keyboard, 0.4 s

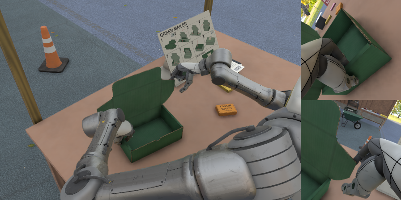R 118 755 925, -35 93 -9, -70 -20 69, 24, tips 14 23 134, 16 79 135, 7 47 80, -11 44 71. L -112 891 723, -13 96 23, -86 1 -51, 0, tips 16 -37 134, 18 -56 133, 7 -50 67, -11 -47 60. Base. Camera 938, 0 67 74, 100 0 0

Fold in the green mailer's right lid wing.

R> d6 f8 s47 i2 j1 x1
